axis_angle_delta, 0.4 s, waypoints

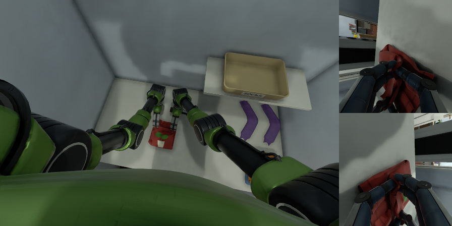R 379 41 44, -83 5 -56, -56 5 83, 0, tips 0 -7 143, 12 5 146, -12 4 146. L 379 155 45, -83 -6 -56, 55 11 -83, 0, tips 0 8 144, 12 -5 147, -12 -4 147. Base. Camera 92 12 967, 39 7 -92, 19 -98 0

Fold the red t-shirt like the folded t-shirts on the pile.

right position: 0.3 0.0 0.4; gripper: 1.8; thumb: 0.0 -1.6 0.2; index: 0.0 1.8 0.0; middle: 0.0 1.9 0.0
left position: 0.3 0.0 0.3; gripper: 1.8; thumb: 0.0 1.6 0.2; index: 0.0 -1.7 0.0; middle: 0.0 -1.8 0.0
base: 0.0 0.1 0.0
